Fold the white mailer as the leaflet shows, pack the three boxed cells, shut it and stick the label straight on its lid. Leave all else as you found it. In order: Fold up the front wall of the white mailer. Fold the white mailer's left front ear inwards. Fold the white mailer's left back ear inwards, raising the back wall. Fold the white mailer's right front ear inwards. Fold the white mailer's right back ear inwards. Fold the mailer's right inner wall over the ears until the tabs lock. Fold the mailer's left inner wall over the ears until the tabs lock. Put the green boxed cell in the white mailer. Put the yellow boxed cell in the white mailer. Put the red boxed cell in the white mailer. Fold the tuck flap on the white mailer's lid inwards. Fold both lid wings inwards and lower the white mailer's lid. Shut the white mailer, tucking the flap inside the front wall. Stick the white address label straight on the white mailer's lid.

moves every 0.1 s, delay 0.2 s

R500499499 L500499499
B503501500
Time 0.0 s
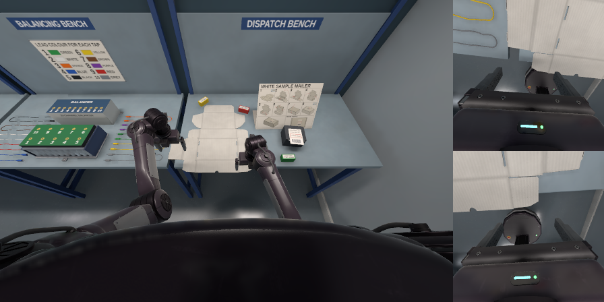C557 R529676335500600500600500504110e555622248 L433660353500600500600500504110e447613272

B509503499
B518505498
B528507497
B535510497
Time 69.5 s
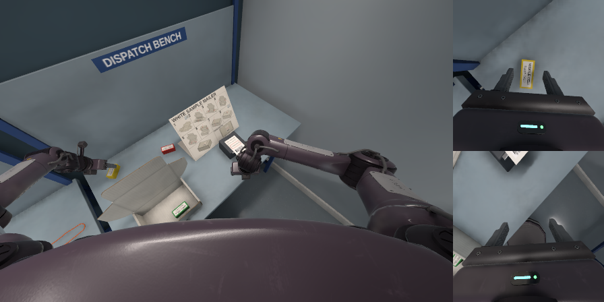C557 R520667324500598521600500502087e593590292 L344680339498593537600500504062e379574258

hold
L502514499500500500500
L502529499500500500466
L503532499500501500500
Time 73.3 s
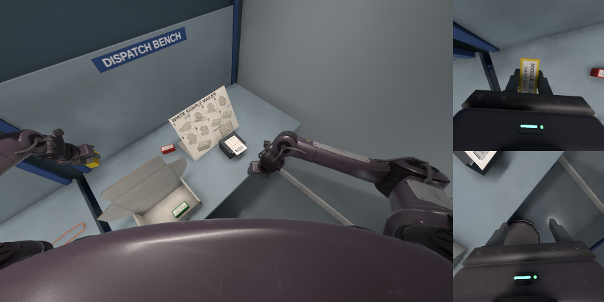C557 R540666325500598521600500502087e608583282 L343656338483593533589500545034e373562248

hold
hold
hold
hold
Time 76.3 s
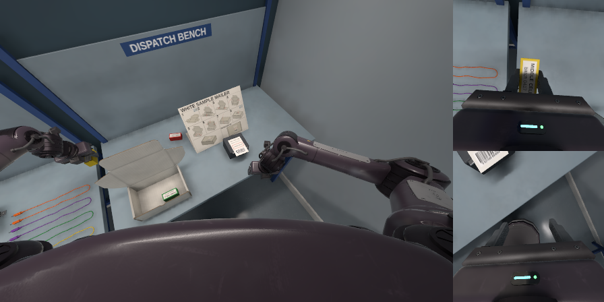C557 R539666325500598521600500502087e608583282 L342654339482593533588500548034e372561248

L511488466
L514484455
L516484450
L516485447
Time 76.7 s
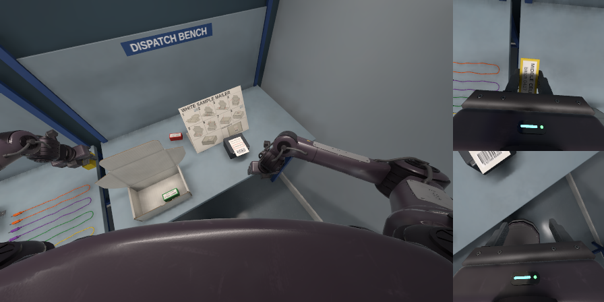C557 R540666325500598521600500502087e609583282 L344652331482593533588500548034e371555241

L516487448
L519490450
L522493450
L526498451e512472480
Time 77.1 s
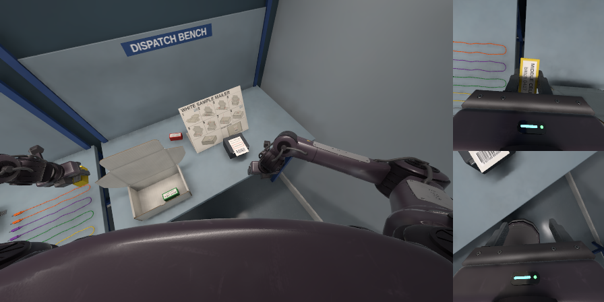C557 R540666325500598521600500502087e608584283 L351646310482593533588500548034e371534229

L530502453
L534507457
L538512464
L543515481
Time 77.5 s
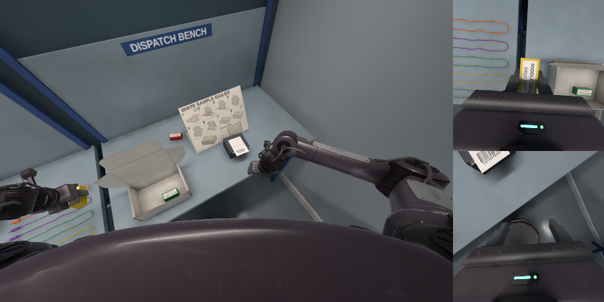C557 R540666325500598521600500502087e608583283 L362645289482593533588500548034e377520220

L547516498
L545516516
L541514529
L539513535
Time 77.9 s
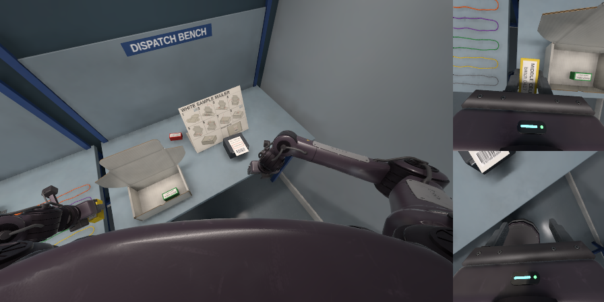C557 R539666326500598521600500502087e608584283 L380652281482593533588500548034e376522221

L538513537
L538512537
L538512537
L537512537
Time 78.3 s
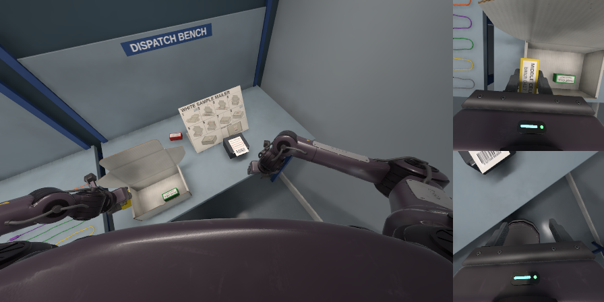C557 R539666325500598521600500502087e608583283 L397658295482593533588500548034e370541231

L537512536
L533510532
L527508526
L515504514e509515519
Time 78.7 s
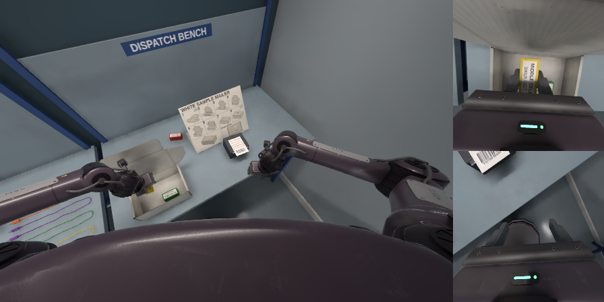C557 R539666325500598521600500502087e608583283 L413665312482593533588500548034e372563246

L505500503
hold
L500499497
hold
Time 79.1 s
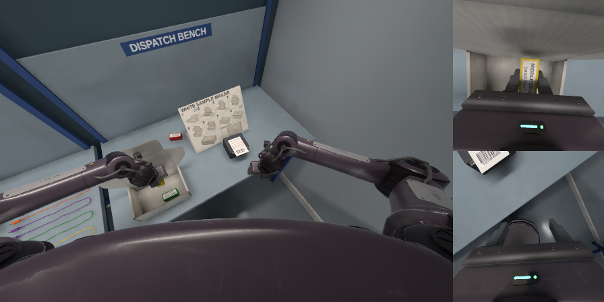C557 R539666325500598521600500502087e608583282 L420667319482593533588500548034e376571253

hold
L500499500
L500500500
hold
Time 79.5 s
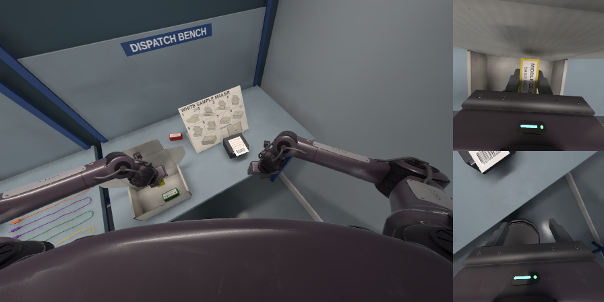C557 R540666325500598521600500502087e608584283 L420667319482593533588500548034e376571254

hold
hold
L500516499
L501535499
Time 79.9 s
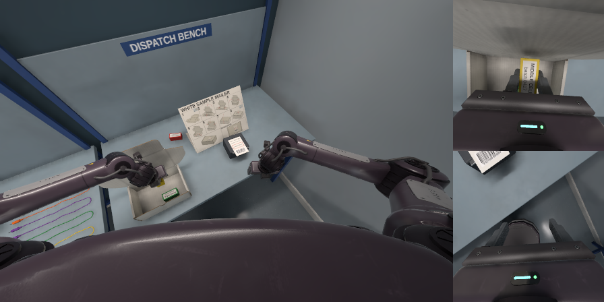C557 R539666325500598521600500502087e608583282 L420667319482593533588500548034e376571253

L501545499
L500545499
L501537499
L501527499501500500513
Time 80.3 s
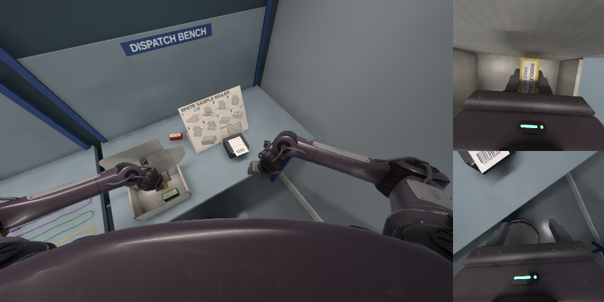C557 R539666325500598521600500502087e608583282 L420683320482593532587500548034e378577255

L501515498
hold
L501500499
hold
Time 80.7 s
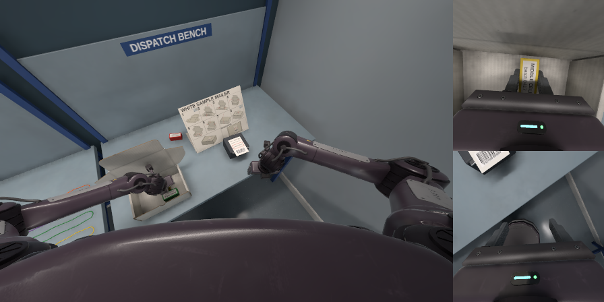C557 R539666325500598521600500502087e608583282 L420693320482593533587500549042e382583256

hold
hold
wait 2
L500482499e496491501
L500464499e491482499
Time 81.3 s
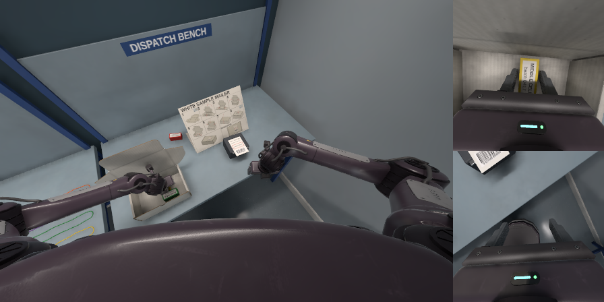C557 R539666325500598521600500502087e608583282 L420693320482593533587500548047e382583256

L499453499
L498449497499501500515
L487451492499506500500
L476457485499510501500
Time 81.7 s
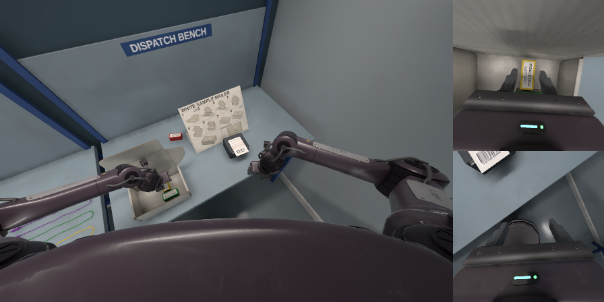C557 R539666325500598521600500502087e608584282 L420678319482593533588500548047e378576254

L467464479498514501500
L463469476498516501500
L461471475498517500500
L462472475498517500500
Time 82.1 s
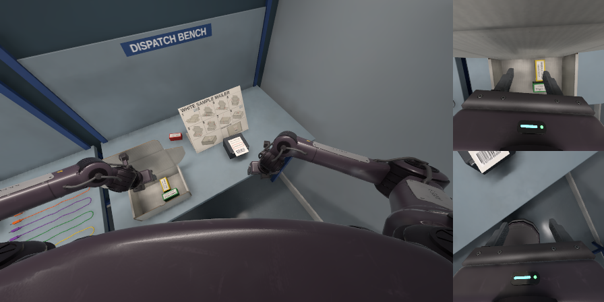C557 R539666325500598521600500502087e608584282 L408660312487593533595502532062e371559243

L462472475498517501500
L462471475498517501500e511457466
L462472476498517501500
L462474479499518500500
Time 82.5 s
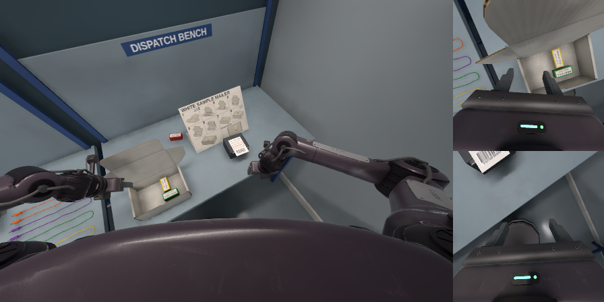C557 R540666325500598521600500502087e608584283 L391648302495594533600503506062e371536227

L461478487498518500500
L463483498498518501500
L465491514498519501500
L467499527498519501500
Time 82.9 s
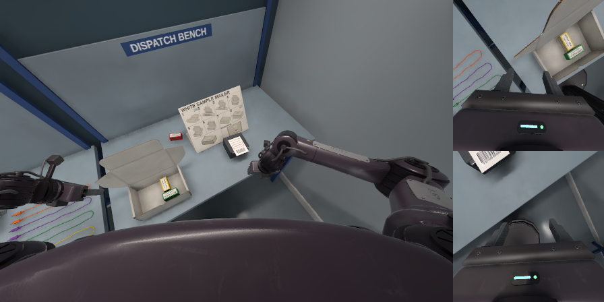C557 R539666326500598521600500502087e608584283 L374637295503595531598504479062e377522217

L470505537498518501500
L473507542498517501500
L477511543498517502500
L482515541498517502500
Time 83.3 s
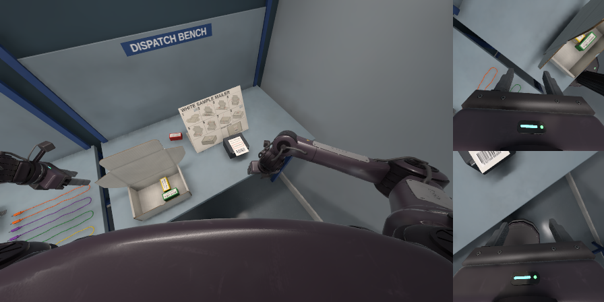C557 R540666325500598521600500502087e608584283 L359637308510596526588504452062e373529225

L493521537498518501500
L505528533497519501500e515555554
L517533530497519502500
L524535528498518503500
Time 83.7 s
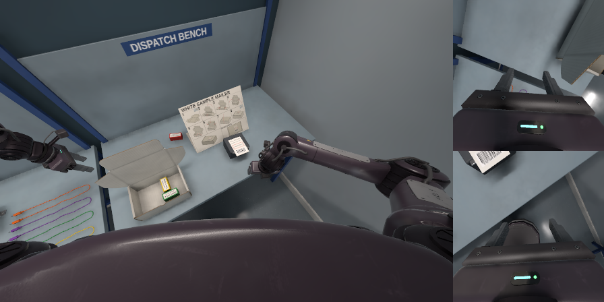C557 R540666325500598521600500502087e609583282 L353646326517597520572502430062e371557244

L528537523498517502500
L527536521499516502500
L523530516499514502500
L517522511499510501500
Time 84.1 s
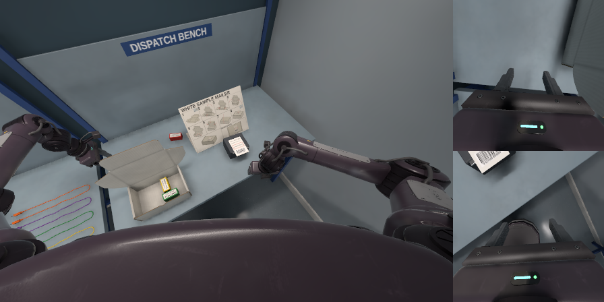C557 R540666325500598521600500502087e608583282 L363662337520597511550500414062e380571264

L509511506500505501500
L504502501
hold
hold
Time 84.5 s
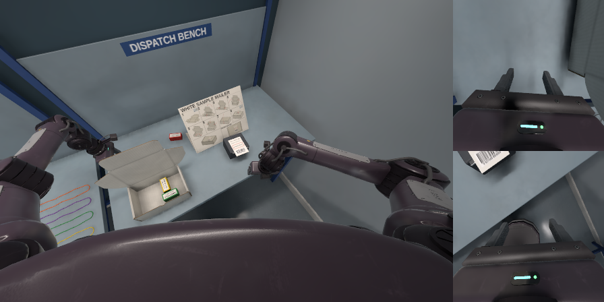C557 R540666325500598521600500502087e608583282 L369671342520598508539500408062e388575276

hold
hold
L503498498
L504498497
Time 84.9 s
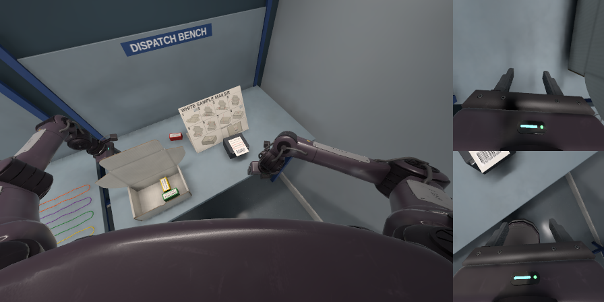C557 R540666325500598521600500502087e608583282 L369671342519598508539500408062e388575276

hold
hold
hold
hold
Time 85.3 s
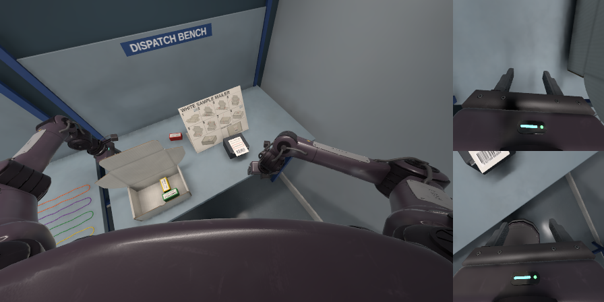C557 R540666325500598521600500502087e608583282 L369671342519598508539500408062e388575275

B502499498
B508498492
B517495483
B526492474
